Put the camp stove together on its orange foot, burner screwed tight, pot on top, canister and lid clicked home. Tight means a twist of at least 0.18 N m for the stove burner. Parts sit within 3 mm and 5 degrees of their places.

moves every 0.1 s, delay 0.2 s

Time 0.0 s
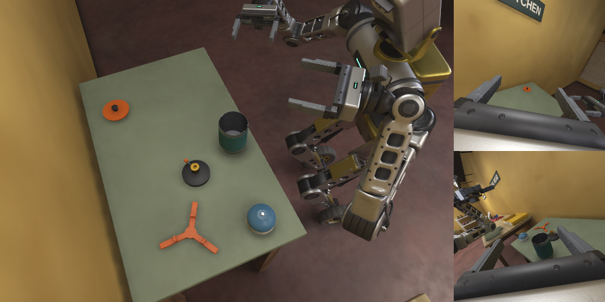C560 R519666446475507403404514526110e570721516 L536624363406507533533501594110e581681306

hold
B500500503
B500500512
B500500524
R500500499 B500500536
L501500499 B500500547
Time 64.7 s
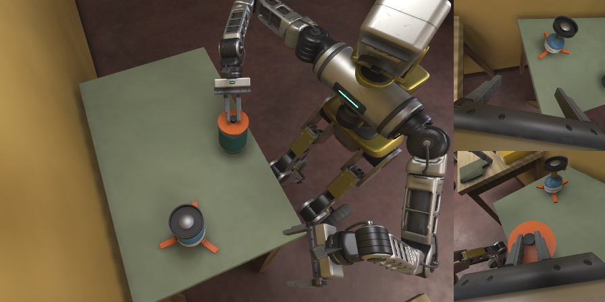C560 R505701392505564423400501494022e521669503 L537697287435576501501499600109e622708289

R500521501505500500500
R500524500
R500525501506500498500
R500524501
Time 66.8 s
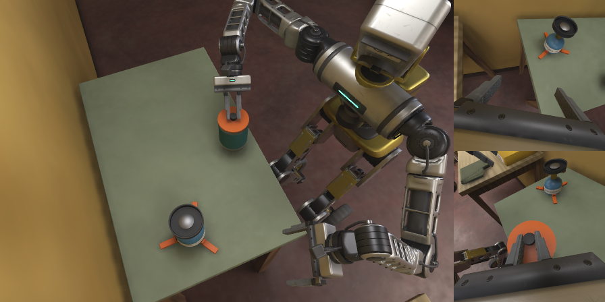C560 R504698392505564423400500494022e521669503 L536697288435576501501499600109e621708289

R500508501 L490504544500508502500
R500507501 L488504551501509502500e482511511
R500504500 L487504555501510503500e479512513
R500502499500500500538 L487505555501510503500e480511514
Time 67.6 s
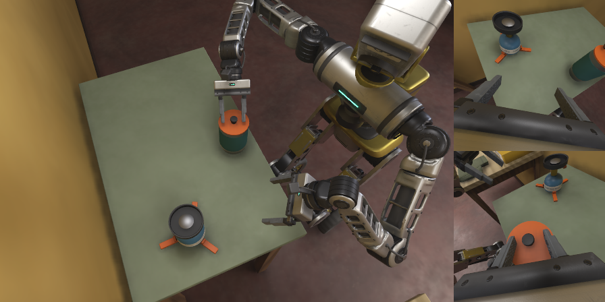C560 R504702392505564423400500494060e521669503 L527701328433571519526499597109e609715297

R500499502 L488504555502510503500
R500497505 L488505555502510503500
R499492510 L488505555501510503500
R496487515 L488505555501510503500e477505526
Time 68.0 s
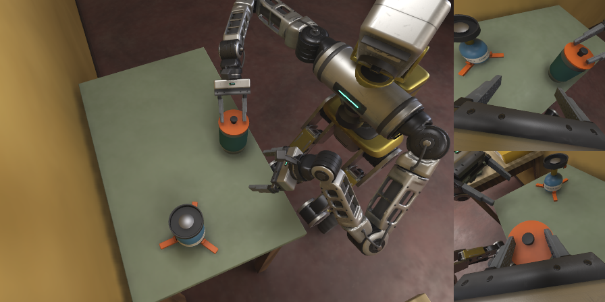C560 R504702392505564423400500494060e521669504 L522703352433568530540499592109e598718305

R487486519501502500500 L489504553501510503500e479504527
R477489520502505500500 L490504549501509502500e481502525
R465494517503508499500 L492503539501507502500
R454498515504510499500 L494502527501505502500
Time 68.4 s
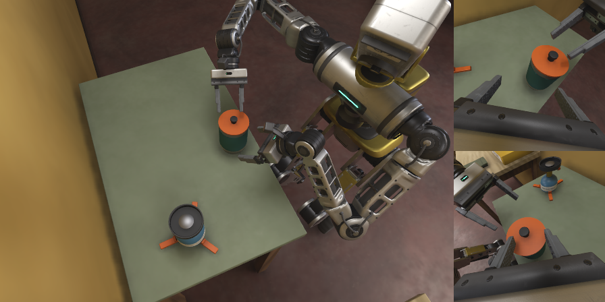C560 R500697399503565424400500496060e526669507 L516705376436565541554500584109e588720316

R448501513505511499500 L497501514500503501500
R446502513505511500500 L499501506
R446503513505512500500
R447503513505512500500 L500500500
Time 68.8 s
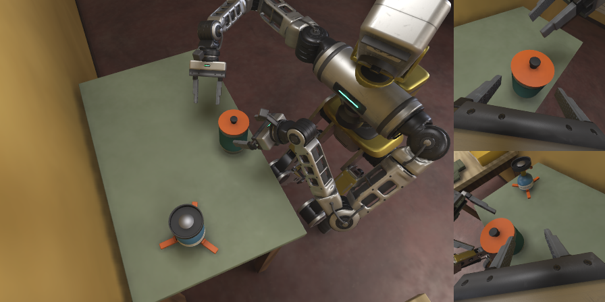C560 R477696407491570429401501513060e522669504 L514706387437564545559501581109e583720323

R449502512505511500500
R454502511504510500500
R466502508503508500500e488496489 Le500500500
R478501505503506500500
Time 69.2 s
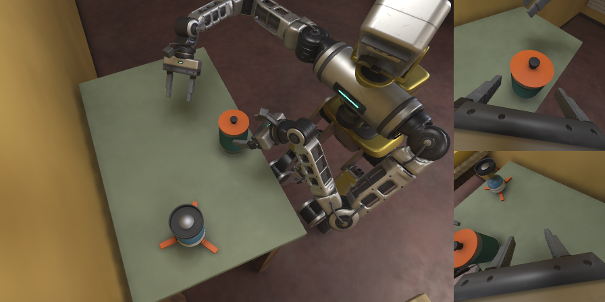C560 R457697412482575436404501528060e516669500 L514706387437564545559501581109e583720323

R489499503
R496501501
hold
hold
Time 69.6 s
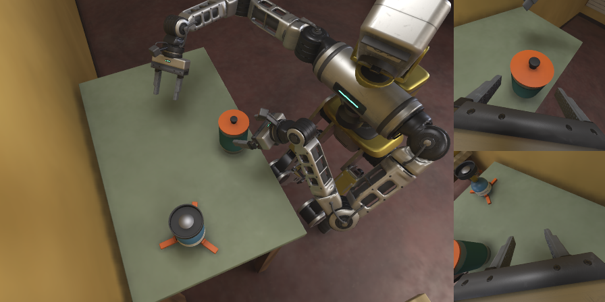C560 R449698414478577440406500534060e513668496 L514706387437564545559501581109e583720323

hold
L498502501
L496504503500501500500
L491509507501501500500
L487513511
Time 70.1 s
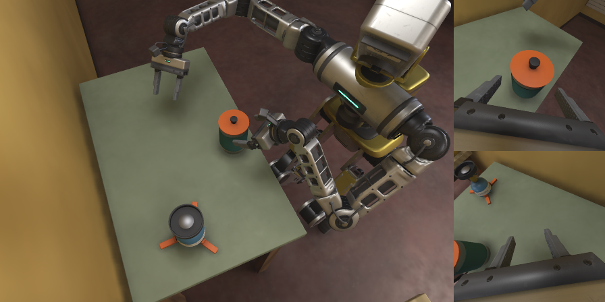C560 R449698413478576440406500534060e512668496 L514706387437564545559501581109e583720323

L484516512
L483517512
L485515511
L488512509
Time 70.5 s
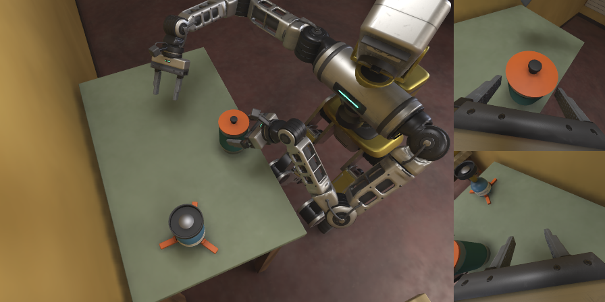C560 R449698413478576440406500534060e512668496 L508711391438563546560500580109e583721326

L493507506
L497504503
hold
hold
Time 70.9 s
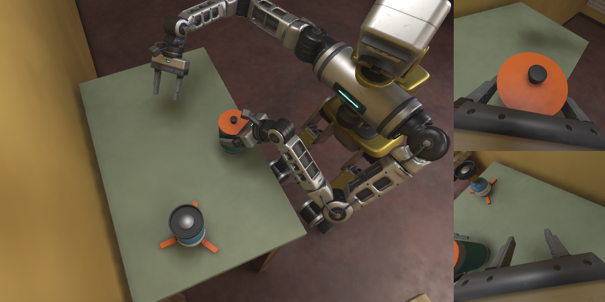C560 R449698413478576440406500534060e512668496 L503717395438563546560500580109e582722329

L500500500500501500460
L500500500500501500460
L500500499500500500460
L500500499500499500490
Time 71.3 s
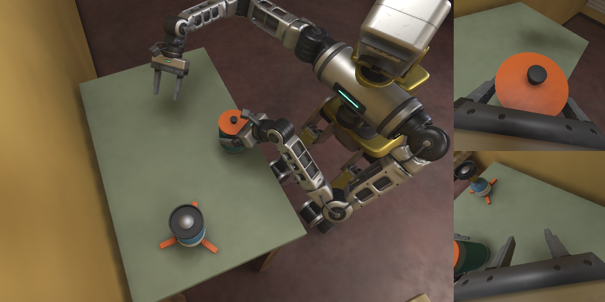C560 R449698413478576440406500534060e512668496 L503717395438563547560500580103e582722329

L500500499500500500490
L500500500500500500490
hold
hold
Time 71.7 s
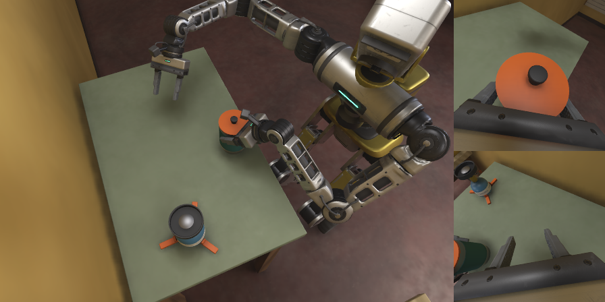C560 R449698413478576440406500534060e512668496 L503717395438563547560500580095e582722329

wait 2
L500498500
L500495500
L500487499
L501480497500499500500
L502473489500496500500e492492499
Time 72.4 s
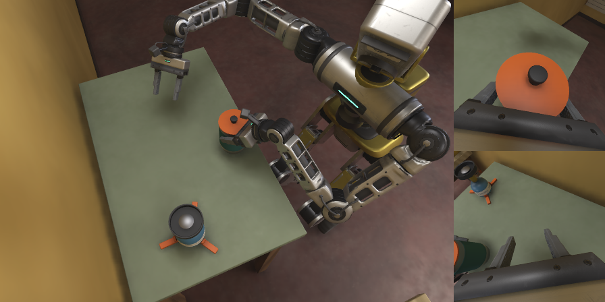C560 R449698413478576440406500534060e512668496 L503715395438563546560500580095e581721329

L502468481500494501500
L503467472500491501500
L504467466500489500500
L504466463500488500500
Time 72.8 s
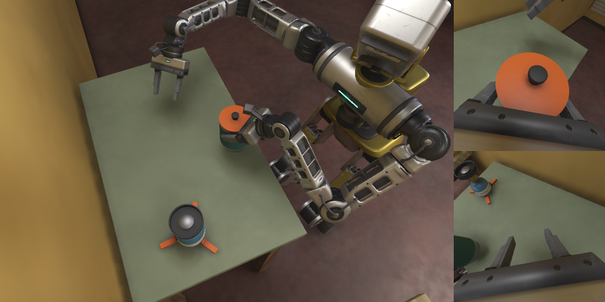C560 R449698413478576440406500534060e512668496 L504703389435563542554500584095e578718328

L502468461500487500500
L496473460500487500500e496481482
L489478460500488500500e498478478
L481484458500487500500
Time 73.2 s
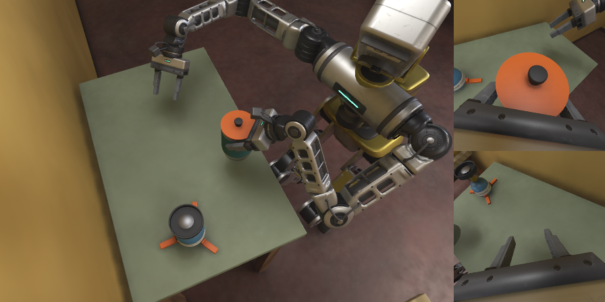C560 R449698413478576439406500534060e512668496 L505689372428563529537500593095e575711322

L476490457500487500500
L473492457500487501500
L471493457500487501500
L471493457500487500500
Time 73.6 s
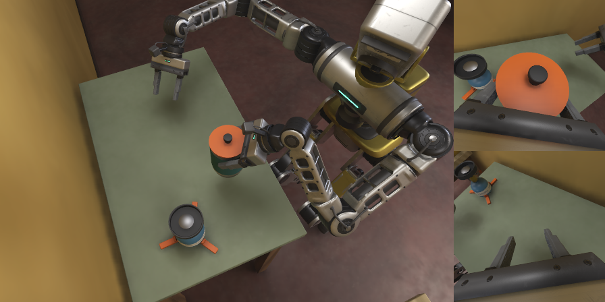C560 R449698413478576440406500534060e512668496 L495683351424563513516500599095e574701313

L472493457500488500500
L472493457499488501500e494486499
L472493457499487501500
L473494459500488500500e494479497
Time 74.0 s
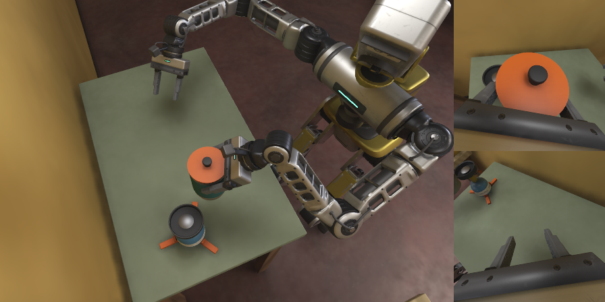C560 R449698413478576440406500534060e512668496 L482680332423563498497500600095e572695311

L475495461500489500500e496476495
L480499469500490501500e497482497
L486503479500493501500e499490498
L492505489e501494496
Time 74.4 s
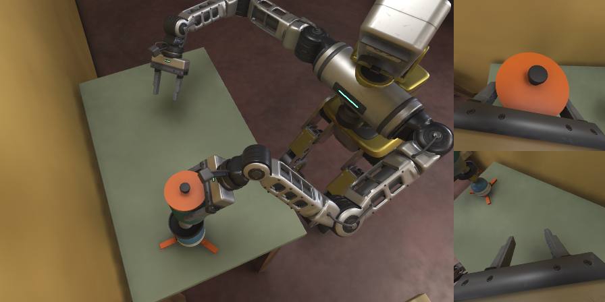C560 R449697413478576440406500534060e512668496 L472678316424564486482499598095e570688311

L497504496499499500500e502496496
L500503500e502498497
hold
L500500500
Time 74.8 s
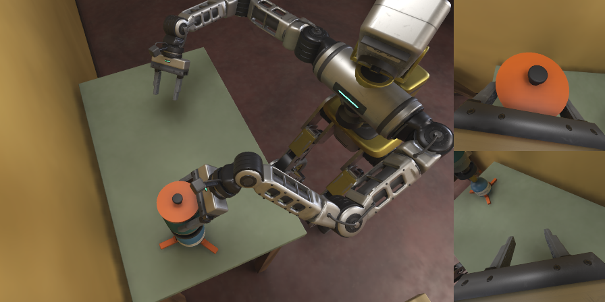C560 R449698413478576440406500534060e513668496 L469681312425563482477500597095e570684309

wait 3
L500501500
L500504500501500500500
L500507500
L500509500
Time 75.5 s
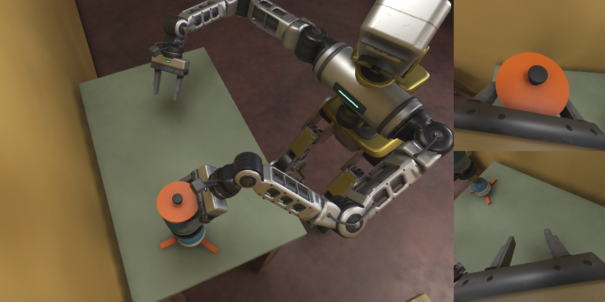C560 R449698413478576440406500534060e512668496 L469681312424563483477500597095e571684309

L501510501500500501500
L501509501
L500507500
L500505500
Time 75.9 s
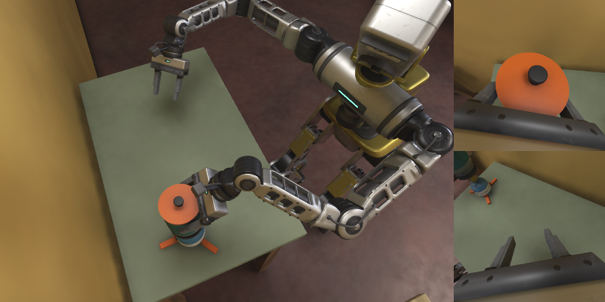C560 R449698413478576440406500534060e512668496 L469686312424563483477499597095e572687309

hold
hold
hold
L500501500500500500515
hold
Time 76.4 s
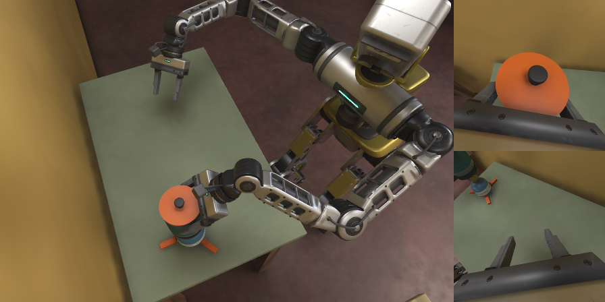C560 R449698413478576440406500534060e512668496 L469687312424563483478499597095e572688308

hold
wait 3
L501499500
L502498501
L507494502
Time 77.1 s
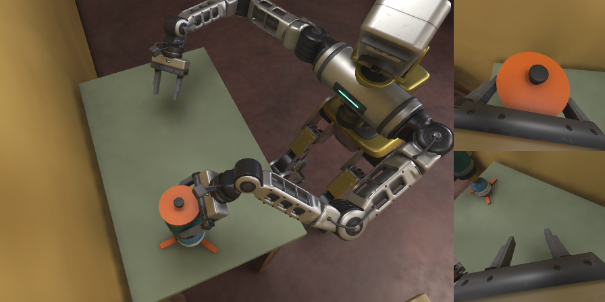C560 R449698413478576440406500534060e513668496 L469687312424563483477499597110e572688308

L514488503
L521483504
L526480506
L531480507
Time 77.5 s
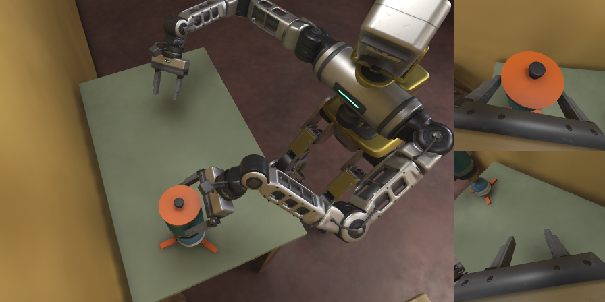C560 R449698413478576440406500534060e513668496 L474684313424563483477499597110e574688307

L536481508
L538484509
L538488509
L532492507e512497488
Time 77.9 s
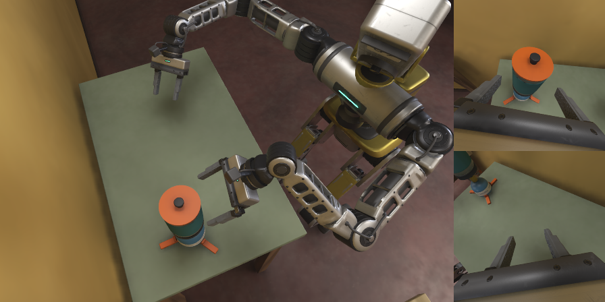C560 R449698413478576439406500534060e512668496 L490674317424562483477499597110e579688300

L522495505501500499500e510493489
L512497503
L505499501
hold
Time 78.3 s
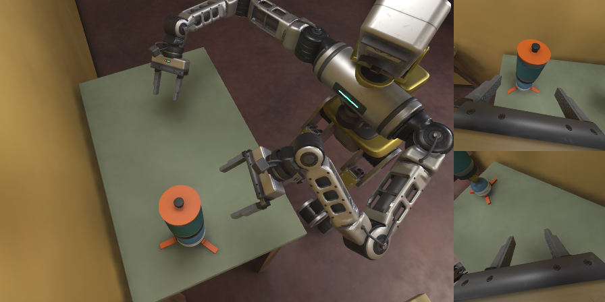C560 R449698413478576440406500534060e512668496 L500672319424563483477499597110e583687297

hold
hold
hold
hold
